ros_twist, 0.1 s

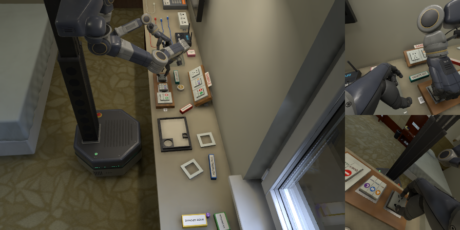R 402 17 59, -1 1 -100, -100 0 1, 13, tips 16 27 124, 15 67 125, 6 43 75, -10 40 66, -21 39 60. L 428 151 125, 1 -53 -85, -100 0 0, 40, tips 15 -9 125, 15 -84 125, 6 -44 74, -10 -40 66, -21 -39 60. Base. Camera 255 -1356 1327, 11 63 -77, 99 -10 6

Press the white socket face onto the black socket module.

right_twist: {linear: {x: -0.004, y: -0.009, z: -0.027}, angular: {x: 0.00, y: 0.00, z: 0.00}}
right_gripper: {position: 0.014}
right_thumb: {thumb_x: 0.000, thumb_y: 0.000, thumb_z: 0.000}
right_index: {index_x: 0.000, index_y: 0.000, index_z: 0.000}
right_middle: {middle_x: 0.000, middle_y: 0.000, middle_z: 0.000}
right_ring: {ring_x: 0.000, ring_y: 0.000, ring_z: 0.000}
right_little: {little_x: 0.000, little_y: 0.000, little_z: 0.000}
left_twist: {linear: {x: 0.000, y: 0.000, z: 0.000}, angular: {x: 0.00, y: 0.00, z: 0.00}}
left_gripper: {position: 0.040}
left_thumb: {thumb_x: 0.000, thumb_y: 0.000, thumb_z: 0.000}
left_index: {index_x: 0.000, index_y: 0.000, index_z: 0.000}
left_middle: {middle_x: 0.000, middle_y: 0.000, middle_z: 0.000}
left_ring: {ring_x: 0.000, ring_y: 0.000, ring_z: 0.000}
left_little: {little_x: 0.000, little_y: 0.000, little_z: 0.000}
cmd_vel: {linear: {x: 0.000, y: 0.000}, angular: {z: 0.00}}
